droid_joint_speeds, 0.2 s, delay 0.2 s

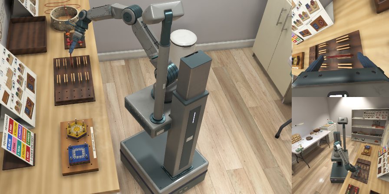R joints -9 42 17 76 33 64 -52, 586 345 103, -20 63 -75, 79 -34 -50, 110. Torso joints 389. Base. Camera -1066 977 1458, 56 -42 -71, -56 -82 4

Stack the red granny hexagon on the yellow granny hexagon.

[0.00, 0.01, 0.03, 0.16, 0.03, -0.16, -0.09, 0.00, 0.000, 0.000, 0.000, 0.00]
